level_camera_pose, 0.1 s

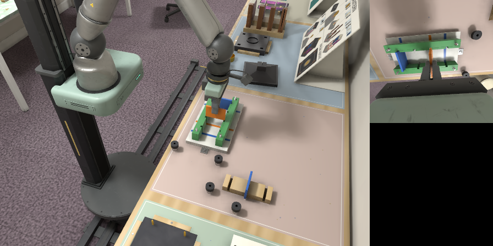R 88 663 729, 0 100 0, -35 0 -94, 5. Camera 754, -1 71 71, 100 2 0
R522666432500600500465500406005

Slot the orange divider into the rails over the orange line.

R522666432500600500465500406000
